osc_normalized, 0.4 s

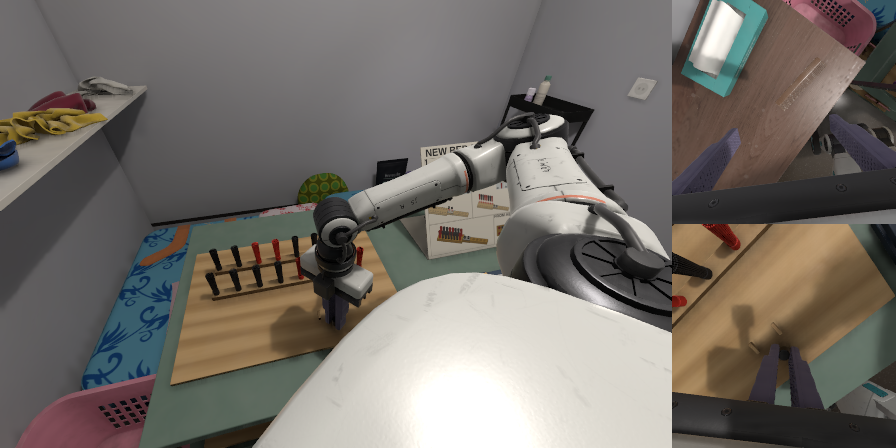R 314 -348 794, 0 0 -100, -100 1 0, 15. L 491 385 1043, 0 0 -100, 0 -100 0, 128. Base. Head -55 38. Camera 120 -71 1313, 45 -65 -62, -82 -57 0

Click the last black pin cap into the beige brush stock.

[-0.332, -0.398, 0.167, -0.002, -0.002, -0.225, 1.00, 0.000, 0.000, 0.000, 0.000, 0.000, 0.000, -1.00, 0.000, 0.000, 0.000, 0.000, 0.000]
